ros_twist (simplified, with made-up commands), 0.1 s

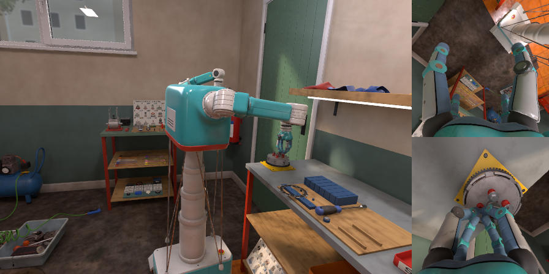R 516 -120 98, 0 0 -100, 29 96 0, 7, tips 0 -10 122, 10 0 122, 0 10 122, -11 0 123. L 299 363 330, 0 0 -100, 0 -100 0, 126, tips 0 73 123, 73 0 123, 0 -73 123, -73 0 123. Base. Camera -366 -1096 482, 36 90 -24, 93 -36 3

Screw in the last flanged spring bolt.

right_twist: {linear: {x: 0.002, y: 0.003, z: 0.006}, angular: {x: 0.01, y: 0.01, z: 1.00}}
right_gripper: {position: 0.013}
right_thumb: {thumb_x: 0.000, thumb_y: -0.038, thumb_z: 0.011}
right_index: {index_x: 0.050, index_y: 0.000, index_z: 0.020}
right_middle: {middle_x: 0.000, middle_y: 0.050, middle_z: 0.020}
right_ring: {ring_x: -0.050, ring_y: 0.000, ring_z: 0.020}
left_twist: {linear: {x: 0.000, y: 0.000, z: 0.000}, angular: {x: 0.00, y: 0.00, z: 0.00}}
left_gripper: {position: 0.126}
left_thumb: {thumb_x: 0.000, thumb_y: 0.000, thumb_z: 0.000}
left_index: {index_x: 0.000, index_y: 0.000, index_z: 0.000}
left_middle: {middle_x: 0.000, middle_y: 0.000, middle_z: 0.000}
left_ring: {ring_x: 0.000, ring_y: 0.000, ring_z: 0.000}
cmd_vel: {linear: {x: 0.000, y: 0.000}, angular: {z: 0.00}}
